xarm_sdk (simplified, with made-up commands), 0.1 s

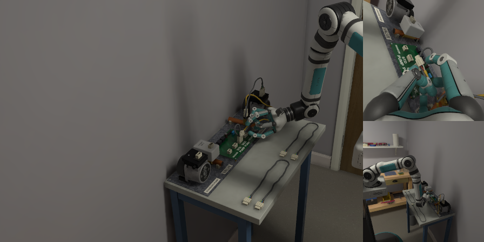R 618 -50 86, 72 66 -21, 62 -75 -22, 39, tips 0 28 100, 20 -6 147, 16 22 108, -16 22 108, -20 -7 147. Base. Camera -16 1241 1010, 52 -68 -52, -82 -56 -9
arm.set_servo_cartesian([617.6, -50.3, 85.9, -133.2, -72.1, -5.8])
arm.set_gripper_position(210)
arm.move_thumb(0.0, 27.9, 99.8)
arm.move_index(19.6, -6.1, 146.9)
arm.move_middle(16.1, 22.0, 108.2)
arm.move_ring(-16.0, 22.1, 108.1)
arm.move_little(-19.5, -6.5, 146.7)
base.move(0.0, 0.0, 0.0)

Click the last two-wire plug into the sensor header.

arm.set_servo_cartesian([621.0, -52.9, 79.0, -133.0, -72.6, -6.5])
arm.set_gripper_position(209)
arm.move_thumb(0.0, 27.9, 99.9)
arm.move_index(19.5, -6.0, 147.0)
arm.move_middle(16.1, 21.8, 108.8)
arm.move_ring(-16.0, 21.9, 108.9)
arm.move_little(-19.4, -6.6, 146.8)
base.move(-0.1, 0.2, 0.0)
